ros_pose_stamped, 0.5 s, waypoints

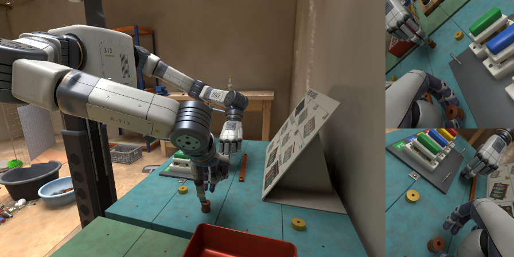R 572 -247 854, 1 0 -100, -2 100 0, 34, tips 15 22 124, 24 71 125, 6 72 125, -10 40 66, -21 39 59. L 562 14 834, 0 0 -100, -3 100 0, 15, tips 15 -31 124, 24 -61 125, 6 -62 125, -10 -40 64, -21 -39 58. Base. Camera 734 -684 1138, -38 89 -25, 92 38 -5
right_pose: {position: {x: 0.5723, y: -0.2470, z: 0.8536}, orientation: {x: -0.012, y: 1.000, z: 0.002, w: 0.003}}
right_gripper: {position: 0.0340}
right_thumb: {thumb_x: 0.0146, thumb_y: 0.0224, thumb_z: 0.1239}
right_index: {index_x: 0.0240, index_y: 0.0714, index_z: 0.1253}
right_middle: {middle_x: 0.0058, middle_y: 0.0715, middle_z: 0.1249}
right_ring: {ring_x: -0.0096, ring_y: 0.0402, ring_z: 0.0659}
right_little: {little_x: -0.0210, little_y: 0.0389, little_z: 0.0593}
left_pose: {position: {x: 0.5621, y: 0.0137, z: 0.8344}, orientation: {x: -0.014, y: 1.000, z: 0.000, w: 0.001}}
left_gripper: {position: 0.0155}
left_thumb: {thumb_x: 0.0146, thumb_y: -0.0306, thumb_z: 0.1240}
left_index: {index_x: 0.0244, index_y: -0.0605, index_z: 0.1254}
left_middle: {middle_x: 0.0061, middle_y: -0.0616, middle_z: 0.1246}
left_ring: {ring_x: -0.0098, ring_y: -0.0402, ring_z: 0.0643}
left_little: {little_x: -0.0209, little_y: -0.0389, little_z: 0.0580}
base: {forward: 0.0000, left: 0.0000, turn_left: 0.000}

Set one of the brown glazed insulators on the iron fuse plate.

right_pose: {position: {x: 0.5722, y: -0.2468, z: 0.8539}, orientation: {x: -0.012, y: 1.000, z: 0.002, w: 0.004}}
right_gripper: {position: 0.0342}
right_thumb: {thumb_x: 0.0148, thumb_y: 0.0220, thumb_z: 0.1239}
right_index: {index_x: 0.0240, index_y: 0.0718, index_z: 0.1253}
right_middle: {middle_x: 0.0058, middle_y: 0.0716, middle_z: 0.1249}
right_little: {little_x: -0.0216, little_y: 0.0388, little_z: 0.0593}
left_pose: {position: {x: 0.5266, y: 0.0829, z: 0.8892}, orientation: {x: -0.014, y: 1.000, z: 0.000, w: 0.001}}
left_gripper: {position: 0.0005}
left_thumb: {thumb_x: 0.0170, thumb_y: -0.0464, thumb_z: 0.1199}
left_index: {index_x: 0.0221, index_y: -0.0513, index_z: 0.1226}
left_middle: {middle_x: 0.0062, middle_y: -0.0548, middle_z: 0.1227}
left_ring: {ring_x: -0.0096, ring_y: -0.0400, ring_z: 0.0586}
left_little: {little_x: -0.0205, little_y: -0.0390, little_z: 0.0535}
base: {forward: 0.0000, left: -0.0001, turn_left: 0.000}
